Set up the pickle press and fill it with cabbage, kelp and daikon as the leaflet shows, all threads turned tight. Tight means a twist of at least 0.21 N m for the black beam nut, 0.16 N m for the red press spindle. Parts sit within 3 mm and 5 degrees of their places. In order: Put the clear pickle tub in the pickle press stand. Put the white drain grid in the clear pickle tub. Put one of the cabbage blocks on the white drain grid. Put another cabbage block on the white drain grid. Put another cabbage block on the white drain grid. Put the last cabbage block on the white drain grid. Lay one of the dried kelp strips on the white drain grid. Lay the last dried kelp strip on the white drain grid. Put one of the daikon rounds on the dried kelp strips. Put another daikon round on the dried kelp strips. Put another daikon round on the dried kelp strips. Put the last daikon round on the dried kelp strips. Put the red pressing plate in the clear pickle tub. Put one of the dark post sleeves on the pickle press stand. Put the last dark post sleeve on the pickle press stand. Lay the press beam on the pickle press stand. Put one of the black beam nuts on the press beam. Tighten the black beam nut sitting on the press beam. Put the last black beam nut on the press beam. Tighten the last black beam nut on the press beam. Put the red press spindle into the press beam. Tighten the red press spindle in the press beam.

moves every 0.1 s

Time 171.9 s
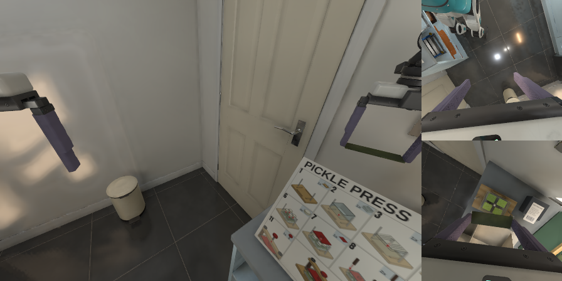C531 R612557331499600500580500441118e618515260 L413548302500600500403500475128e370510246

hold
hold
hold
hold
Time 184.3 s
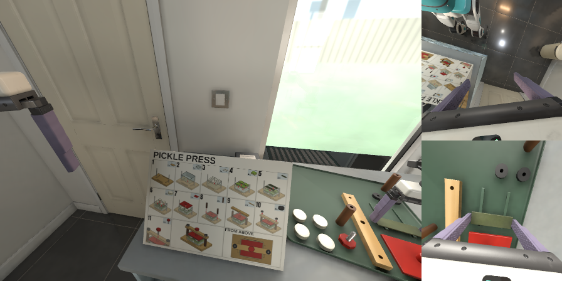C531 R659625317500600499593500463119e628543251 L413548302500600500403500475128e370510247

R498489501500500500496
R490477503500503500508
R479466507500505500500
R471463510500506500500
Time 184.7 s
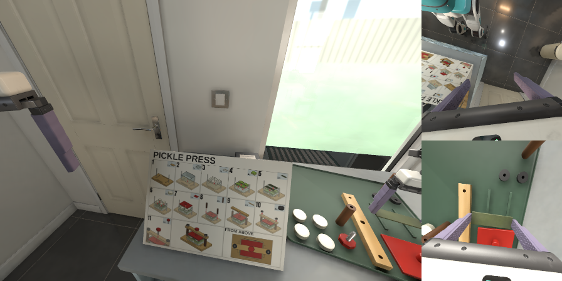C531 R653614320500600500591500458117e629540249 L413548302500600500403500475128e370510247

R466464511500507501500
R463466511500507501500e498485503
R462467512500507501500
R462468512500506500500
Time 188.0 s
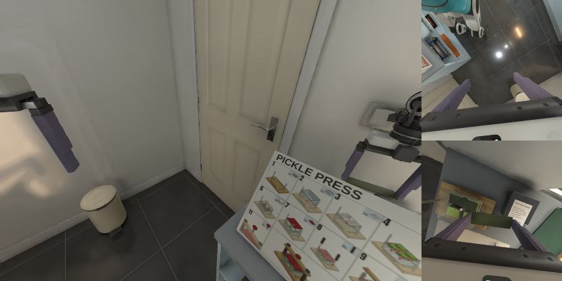C531 R626590329500600500582500443118e626530254 L413549302500600500403500475128e370510247

L500500500
hold
hold
hold
R487499504500502500500
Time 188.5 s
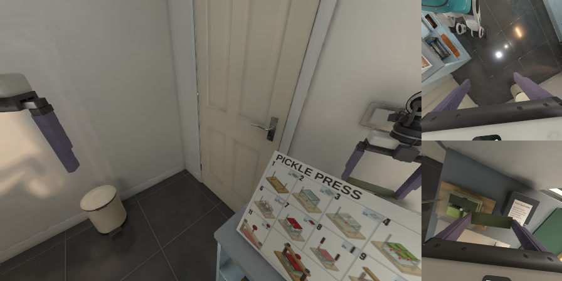C531 R625590329500600500582500443118e626530254 L413549302500600500403500475128e370510247

R472499509500504500500
R459498514500505500500
R451499517500506500500
R451502517500507500500
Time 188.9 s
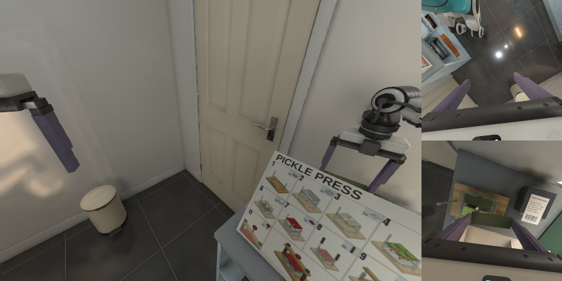C531 R607589335501600500577500436118e622529261 L413549302500600500403500475128e370510247

R455507515500507501500
R465520511500506501500
R476532508500506501500
R488532504500505501500
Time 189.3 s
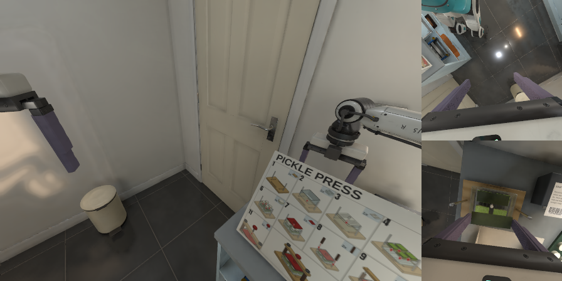C531 R593599340500600500570500429118e616531268 L413549302500600500403500475128e370510247

R496524502500504500500e499505501
R499513500
hold
hold
hold
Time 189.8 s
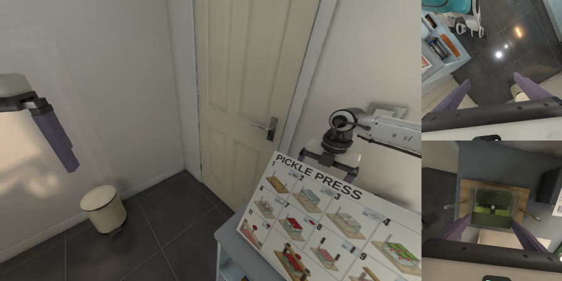C531 R593604340500600500568500427118e616533269 L413548302500600500403500475128e370510247

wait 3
R501502501
R501505501
R500509501
R500512500
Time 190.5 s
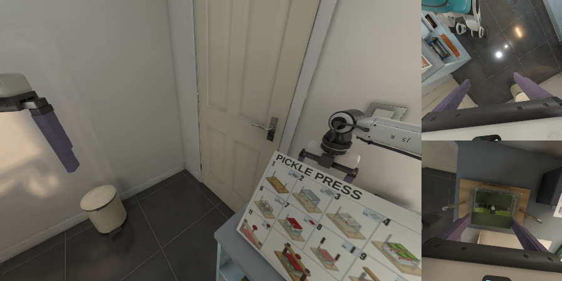C531 R593606341500600500568500427118e616533269 L413549302500600500403500475128e370510247

R500517500
R500519500
R500518500
R500513501501500500500
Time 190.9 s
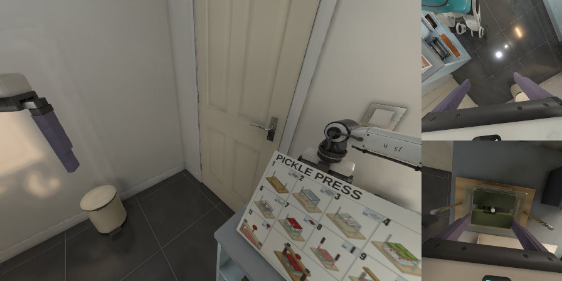C531 R593614340500600500568500427118e615537270 L413548302500600500403500475128e370510247

R500507500
R500502500500500500510
R500500500500500500503
hold
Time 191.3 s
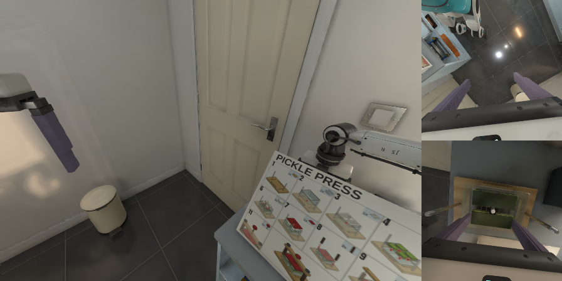C531 R593616341500600500568500427122e616537270 L413549302500600500403500475128e370510247

R500497500
R500494500
R500495500
R500498500
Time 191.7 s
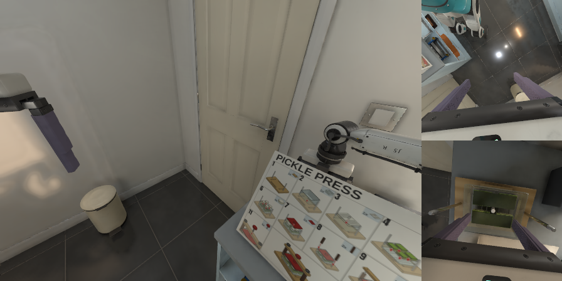C531 R593614341500600500568500427121e616537270 L413548302500600500403500475128e370510247

hold
R500500500500500500497
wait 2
R500500500500500500496
hold
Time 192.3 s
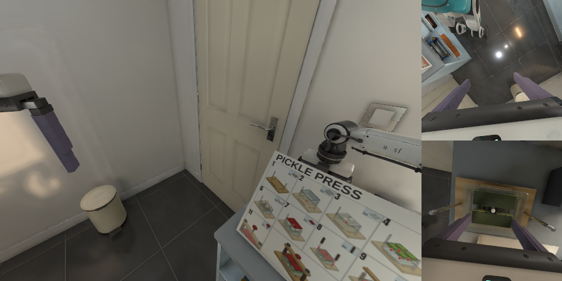C531 R593614341500600500568500427117e616537270 L413548302500600500403500475128e370510247

hold
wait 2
R500494500
R500487500
R500480500
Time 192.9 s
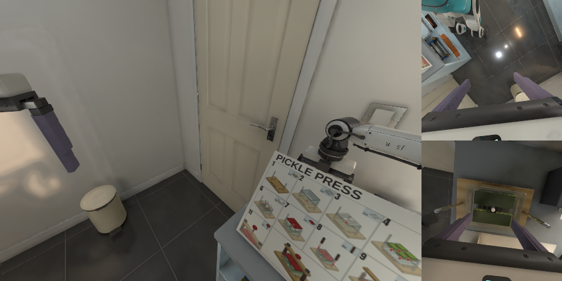C531 R593610340500600500568500427117e616536269 L413549302500600500403500475128e370510247

R500476499
R499473496500505500500
R497471493500510500460
R497471491500511500460
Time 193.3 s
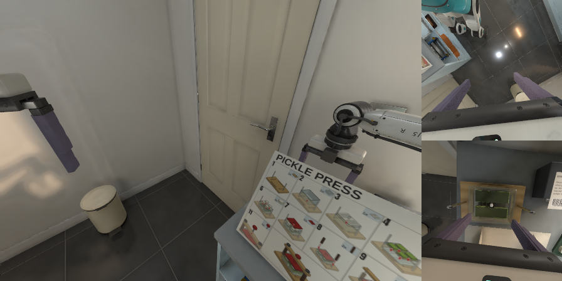C531 R592598338500600501561500421117e617531268 L413549302500600500403500475128e370510247

R497473491499510500460
R498480493499508501460
R499487496500505500460
R500494498500503500474
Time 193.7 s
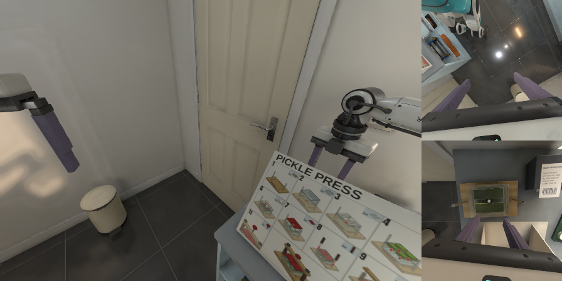C531 R592590336500600501552500415056e618528266 L413548302500600500403500475128e370510247

hold
hold
hold
hold
B500500497
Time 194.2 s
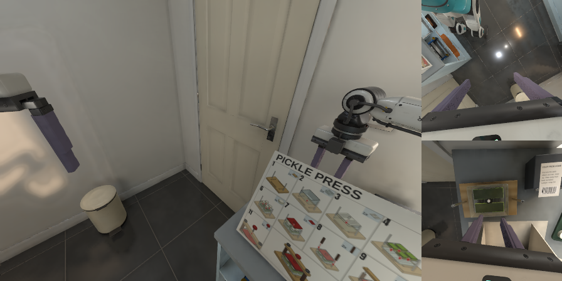C531 R592590336500600500552500414051e618528266 L413549302500600500403500475128e370510246

B500500488
B500500475
B500500463
L501500501 B500500452
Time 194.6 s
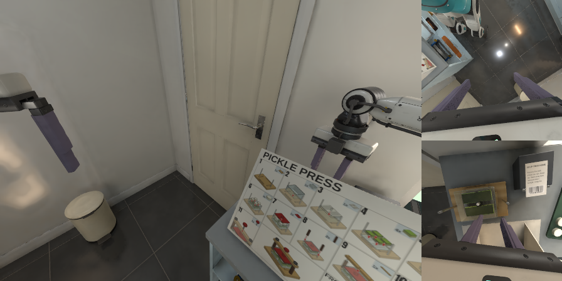C531 R592590336500600500552500414051e617528268 L413549302500600500403500475128e370510244

R501500499 L501500501 B500500442
B500500434
R501500500 B500500429
L501500500 B500500427
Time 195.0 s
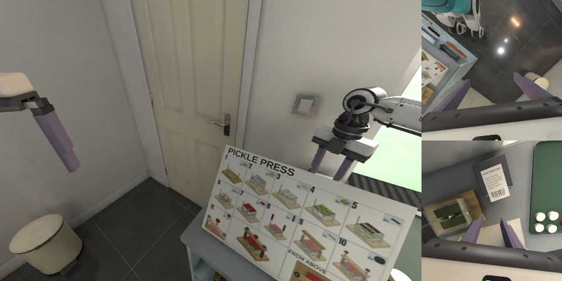C531 R592590336500600500552500414051e616528269 L413549302500600500403500475128e369510243

R500500500 B500500426
B500500428
B500500432
B500500438
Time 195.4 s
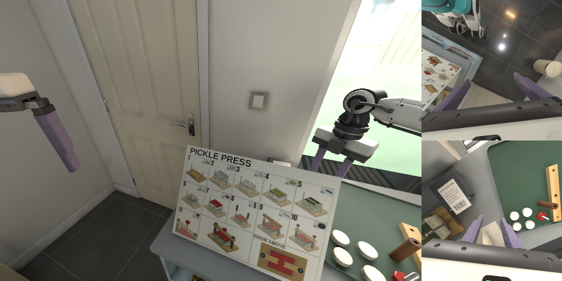C531 R592590336500600500552500414051e617528268 L413549302500600500403500475128e370510244

B500500446
B500500457
L499500499 B500500468
R499500500 B500500480
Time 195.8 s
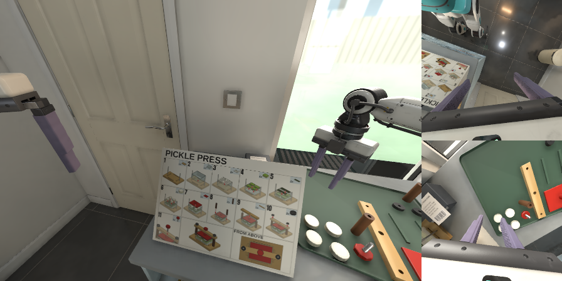C531 R592590336500600500552500414051e618528266 L413549302500600500403500475128e370510246

hold
R498500501 L499500500
hold
hold
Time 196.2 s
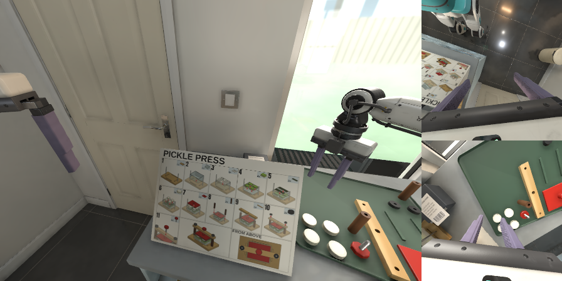C531 R591590336500600500552500414051e618528266 L413549302500600500403500475128e370510247

hold
R497499492500503500500
R492498483500508500500
R487496472500512500500
